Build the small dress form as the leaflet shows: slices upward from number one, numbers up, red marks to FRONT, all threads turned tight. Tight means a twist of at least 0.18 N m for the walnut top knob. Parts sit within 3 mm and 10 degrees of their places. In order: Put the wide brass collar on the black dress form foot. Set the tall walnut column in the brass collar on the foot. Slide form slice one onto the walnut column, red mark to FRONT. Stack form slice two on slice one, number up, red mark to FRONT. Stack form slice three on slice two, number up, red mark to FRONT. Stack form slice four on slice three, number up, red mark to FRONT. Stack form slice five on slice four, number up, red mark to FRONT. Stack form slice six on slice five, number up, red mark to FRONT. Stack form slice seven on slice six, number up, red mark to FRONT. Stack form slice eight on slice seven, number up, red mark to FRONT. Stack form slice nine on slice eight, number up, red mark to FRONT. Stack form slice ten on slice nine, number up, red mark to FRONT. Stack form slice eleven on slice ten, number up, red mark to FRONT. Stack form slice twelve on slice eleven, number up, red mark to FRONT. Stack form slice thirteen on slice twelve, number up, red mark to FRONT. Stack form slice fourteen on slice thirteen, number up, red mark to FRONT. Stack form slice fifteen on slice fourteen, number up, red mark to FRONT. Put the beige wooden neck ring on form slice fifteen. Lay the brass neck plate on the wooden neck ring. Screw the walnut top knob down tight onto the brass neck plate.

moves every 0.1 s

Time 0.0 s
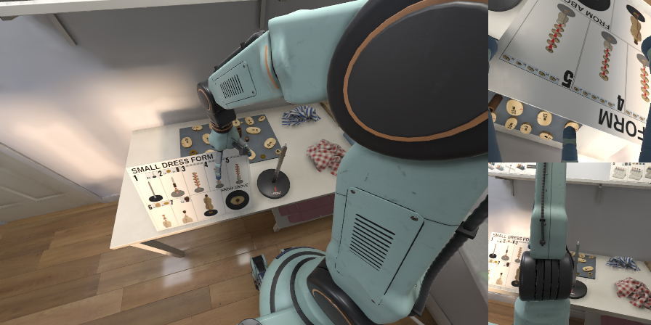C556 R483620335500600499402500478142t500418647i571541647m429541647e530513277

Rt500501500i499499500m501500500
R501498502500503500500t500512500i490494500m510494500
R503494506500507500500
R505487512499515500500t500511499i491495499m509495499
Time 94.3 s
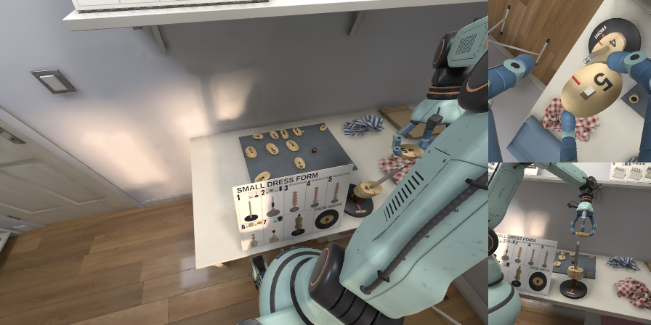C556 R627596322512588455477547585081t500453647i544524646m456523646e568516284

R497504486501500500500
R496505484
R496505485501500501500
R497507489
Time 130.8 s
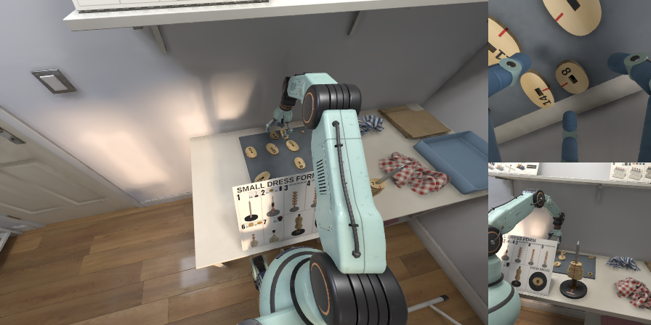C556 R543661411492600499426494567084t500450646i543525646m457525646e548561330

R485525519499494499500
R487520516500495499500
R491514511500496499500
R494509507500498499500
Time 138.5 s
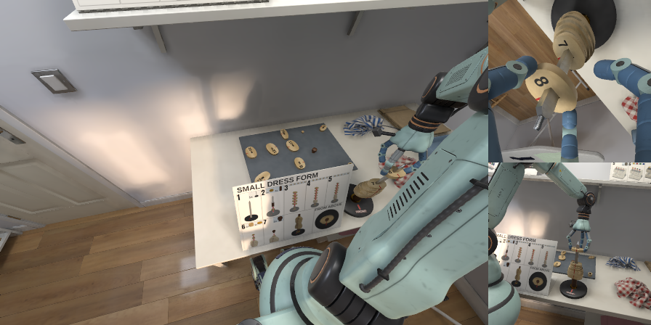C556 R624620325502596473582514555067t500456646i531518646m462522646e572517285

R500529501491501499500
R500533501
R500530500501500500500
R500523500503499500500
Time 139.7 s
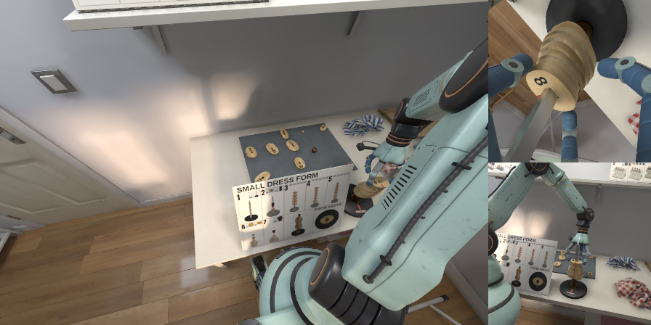C556 R624637325503594467583516554078t500450647i536521646m458524647e577524293

hold
Ri504502500
hold
hold
R500497501
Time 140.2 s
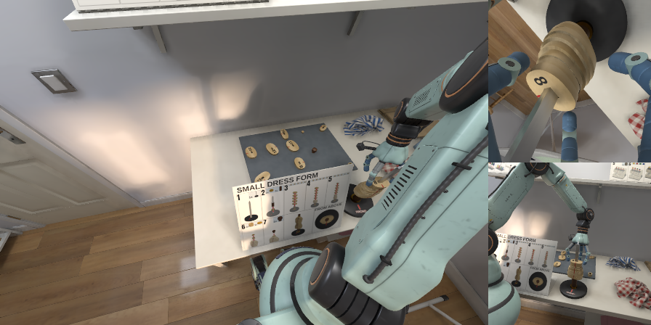C556 R624637325503594467583516554087t500448647i544525647m455526647e577524293

R500495503
R499491508501500501500
R498489515502500501500
R497489525504499500500
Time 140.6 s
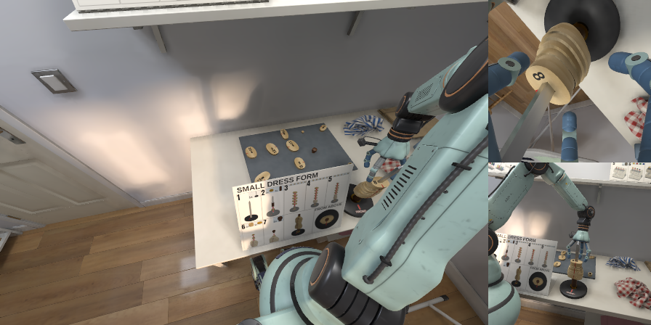C556 R623634328502595469582516554087t500448647i544525647m455526647e576524293

R494491533505498500500t500498500i502501500m498501500
R486498534506492501500
R478507533506485501500i502501500
R468517529507477502500
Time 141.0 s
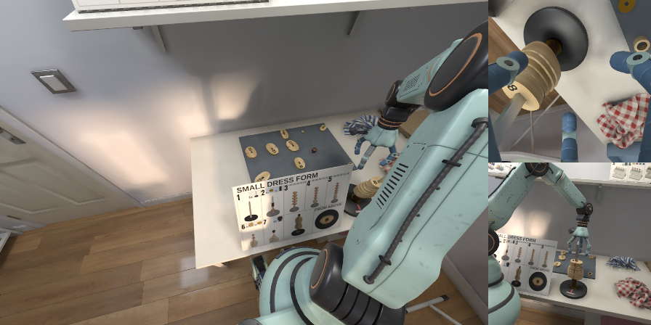C556 R618633343505597477575512565090t500446647i546526647m454526647e573525297

R461524524507472502500
R457529521506468503500
R457530519505467504500
R457531518505466505500
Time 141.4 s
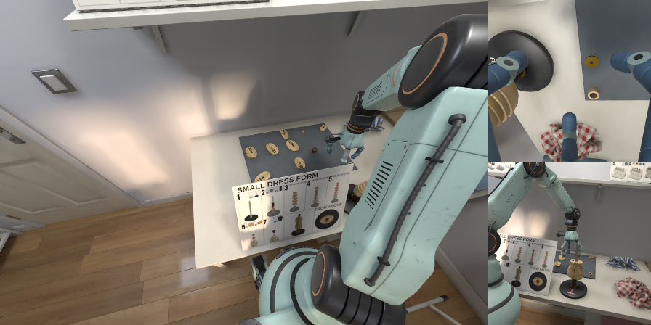C556 R600645353509599488538508592091t500446647i546527647m454526647e566526300

R457532517505465505500
R459531516504467506500
R459531517504466506500
R461529516503467506500
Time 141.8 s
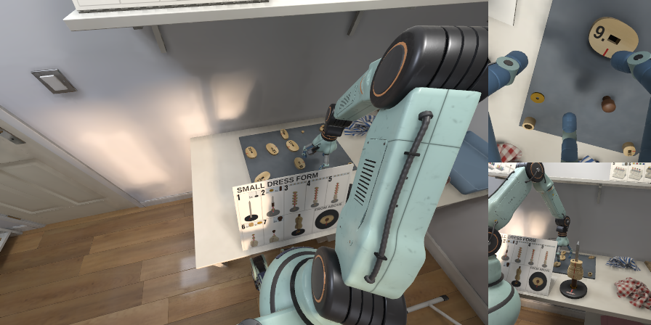C556 R582659361504600498486502599091t500446647i546527647m454526647e561530307

R463527515502467507500
R468522513501469507500
R475516511500473506500
R484509507500482504500
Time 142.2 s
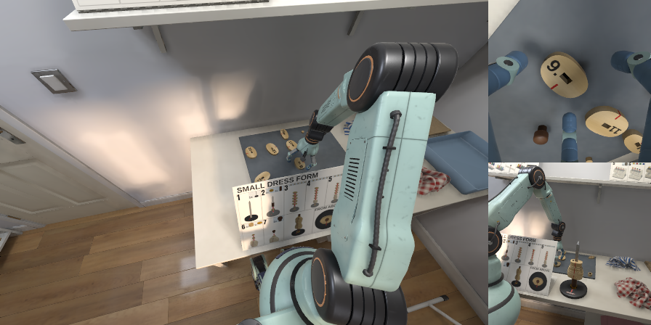C556 R567668366495600499444498583091t500446647i546527647m454526647e558537314

R491505504500489502500
R496502502
R498500501500499501500
hold
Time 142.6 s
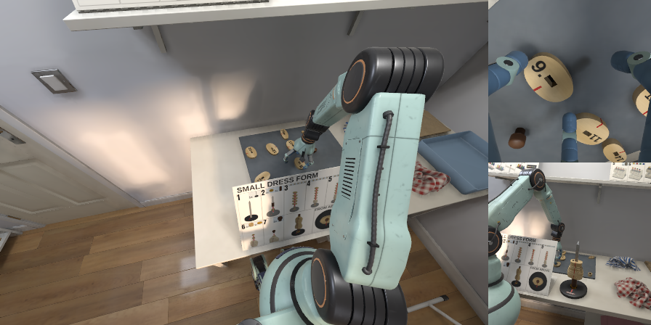C556 R565670368493600498436497577091t500446647i546527647m454526647e558539315

hold
R501503499
R501507499
R500510500
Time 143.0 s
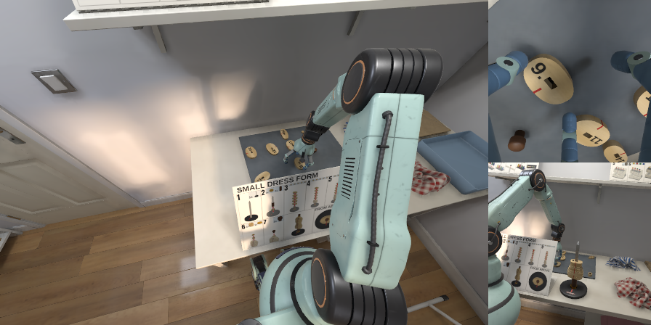C556 R565671367493600498436497577091t500446647i546527647m454526647e558539316

R500512500
R500511500
R500508500t500506500i495497500m505497500
R501505500t500512500i490494500m510494500
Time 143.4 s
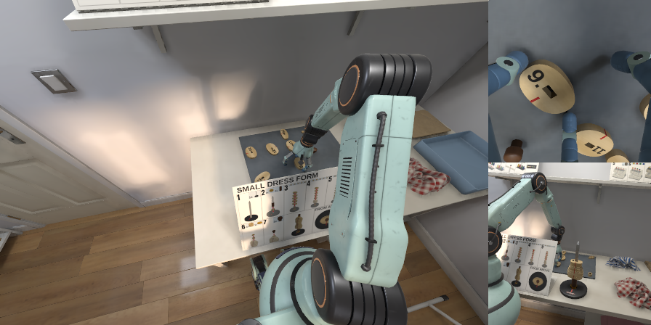C556 R565675367493600498436497577091t500446647i546526647m454526647e558542318

R501504500t500512500i490494500m510494500
Rt500500499i499500500m501500500
Rt500502499i498499499m504496499
Rm504495499
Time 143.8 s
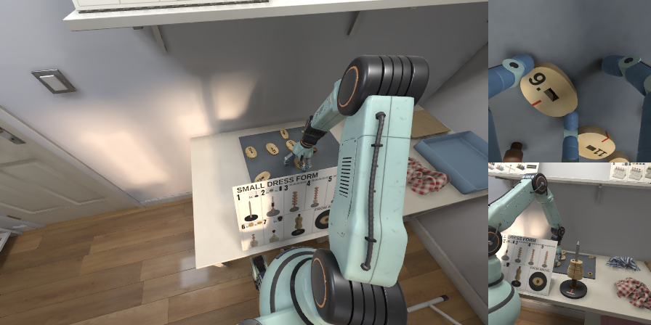C556 R565676367493600499436497577078t500452646i539522647m459526647e558543319

Rt500506500i496497499m506493499
hold
Rt500506500
hold
hold
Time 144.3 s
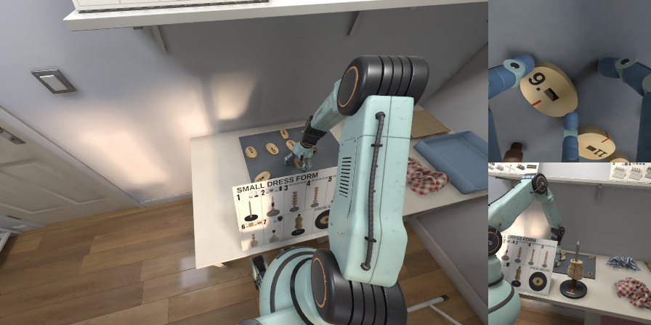C556 R565676367493600498436497577074t500453647i535520646m460525646e558543319

R500497500
R501492499
R503483497500503500500
R506474495500507500500
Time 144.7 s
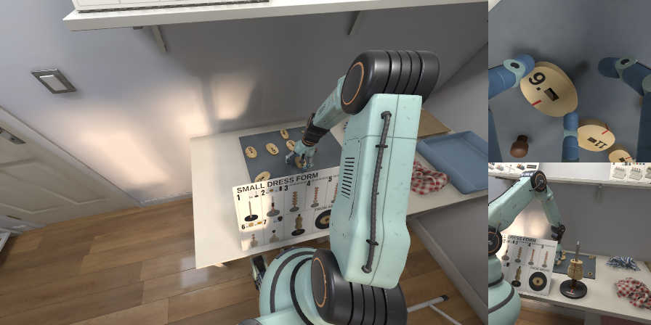C556 R566671366493600499438497579074t500453647i535520646m460525646e558540316

R511464491500512500500
R516458487500516500500
R519454484500519500500
R520452483500521500500i499500500m504492499
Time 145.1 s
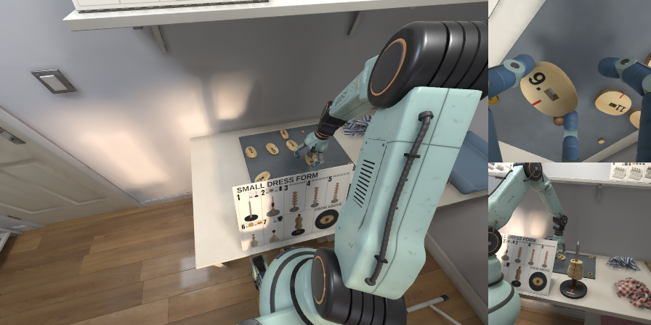C556 R573653361493600501460496592074t500453647i535520646m460525646e559528305

R521452483500521500500
R522453483499521500500
R523452483499522500500
R522452483499522500500
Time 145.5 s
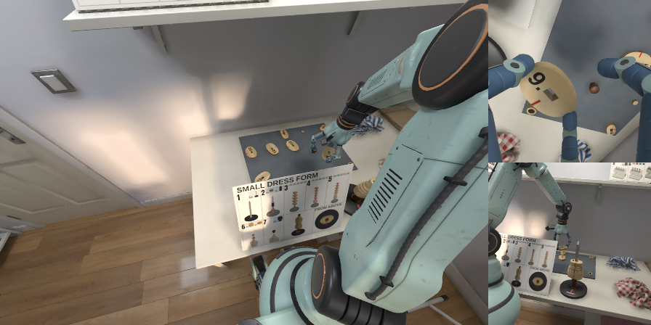C556 R583632354494600503492496600074t500453647i534520646m459524646e559517289

R522453483499521500500
R523453483500521500500
R523454482500521500500
R524453482499522500500
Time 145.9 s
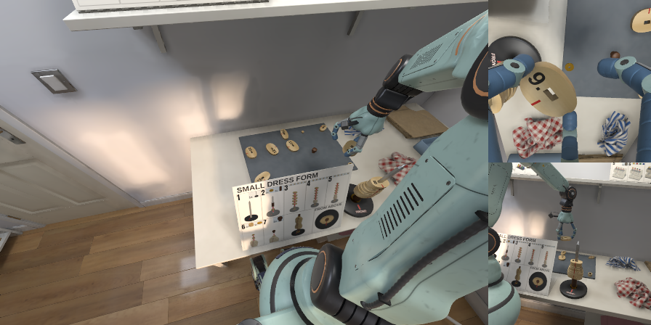C556 R592611346495600505524496597074t500453647i534520646m459524646e557511276

R525459480499522500500
R528466478500522499500
R531478475500521499500
R533487472499521500500
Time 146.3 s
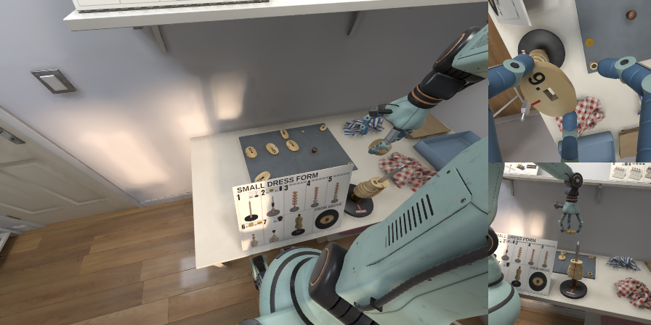C556 R605598336497600507554496584074t500453647i534520646m459524646e555508267

R535495470499521500500
R536499469499521500500
R533500470500519500500
R528501475500516499500
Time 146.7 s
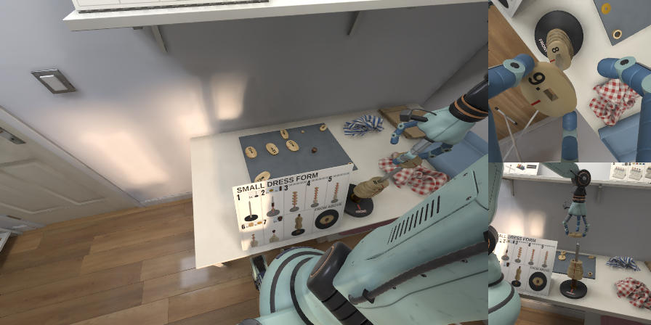C556 R620597323498600508577497564074t500453647i534520646m459524646e557508265

R520500482499512499500
R512500489499507500500
R506500495
R502500499500501499500
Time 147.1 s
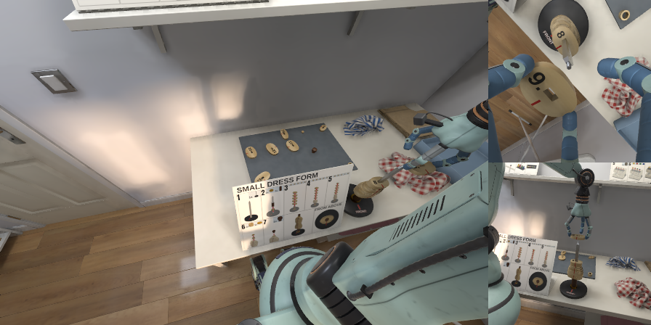C556 R625597319499600507582497557074t500453647i534520646m459524646e558508265

hold
hold
R500502504
R499504509
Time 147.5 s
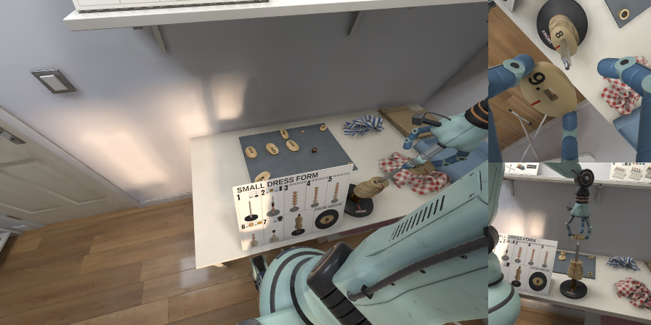C556 R625598320500600507582496557074t500453647i534520646m459524646e559508265

R499506513500501501500
R498507515
R499509511
R499509506
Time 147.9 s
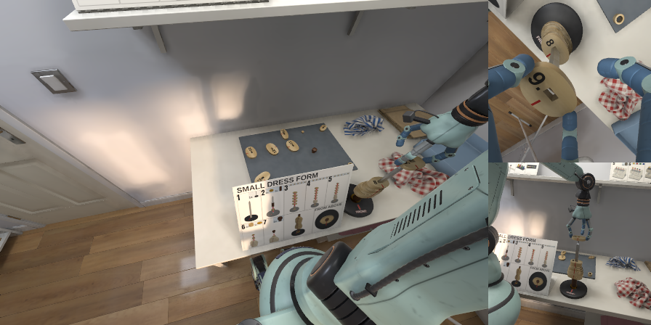C556 R624601325499600507583497556074t500453647i534520646m459524646e561509268

R499509502
R500510501
R500511500
R500512500499500500500
